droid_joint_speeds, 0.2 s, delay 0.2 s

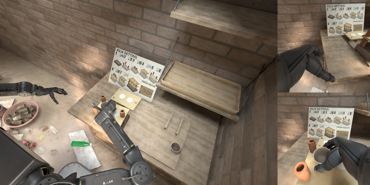R joints 66 50 -71 124 42 -59 100, 515 -62 164, 10 62 -78, 99 -16 0, 62, tips 12 3 105, 18 78 106, 3 76 106, -11 73 103, -23 76 91. L joints 77 90 -95 131 61 -31 78, 435 250 121, 6 -60 -79, -98 -19 7, 75, tips 13 5 105, 18 -83 105, 3 -83 105, -11 -84 103, -23 -81 90. Torso joints 660. Base. Camera 171 -450 897, 58 28 -77, 49 -87 5

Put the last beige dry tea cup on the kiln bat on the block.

[0.24, 0.34, 0.22, 0.10, 0.47, -0.15, -0.13, 0.12, 0.000, 0.000, 0.000, 0.000, 0.000, 0.000, 0.000, 0.005, 0.001, 0.000, 0.009, 0.001, 0.000, 0.000, 0.000, 0.00, 0.00, 0.00, 0.01, -0.01, 0.00, 0.01, 0.07, 0.000, 0.000, 0.000, 0.000, 0.000, 0.000, 0.000, 0.000, 0.000, 0.000, 0.000, 0.000, 0.000, 0.000, 0.000, 0.000, 0.000, 0.000, 0.00]
